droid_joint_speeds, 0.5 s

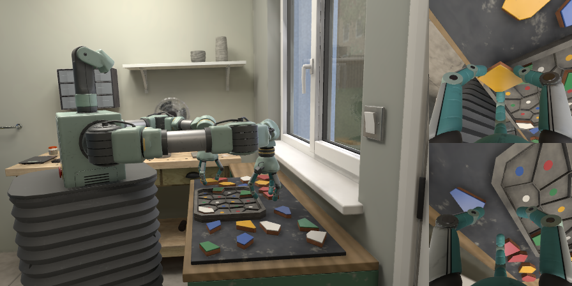R joints 91 27 -95 71 -120 103 98, 606 -181 72, 0 0 -100, -7 100 0, 65, tips 0 -40 146, 35 20 147, -35 20 147. L joints 88 28 -89 97 -127 109 13, 509 112 78, 0 0 -100, 94 -35 0, 55, tips 0 34 146, 30 -18 146, -32 -18 146. Torso joints 333. Base. Camera -81 -1079 456, 46 87 -16, 88 -47 -4

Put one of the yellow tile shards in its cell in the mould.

[0.04, 0.44, -0.08, 0.04, 0.05, -0.04, -0.51, 0.54, 0.000, 0.000, 0.000, 0.000, 0.000, 0.000, 0.000, 0.000, 0.000, 0.01, -0.42, -0.02, -0.32, 0.02, -0.03, -0.12, 0.72, 0.000, 0.000, 0.000, 0.000, 0.000, 0.000, 0.000, 0.000, 0.000, 0.000, 0.000, 0.000, 0.000]
